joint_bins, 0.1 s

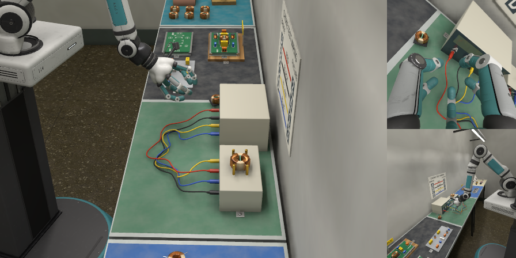R joints -29 36 134 13 -39 105, 545 233 130, 72 24 -65, 11 -97 -24, 56, tips 0 -36 147, 35 -11 146, 21 29 147, -21 29 147, -35 -11 147. Torso joints 777. Base. Camera 1148 -1272 1037, -30 78 -55, 94 35 -1

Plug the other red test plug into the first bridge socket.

128 128 128 128 128 128 91 128 128 128 128 128 128 128 128 128 128 128 128 128 128 128 128 128 128 128
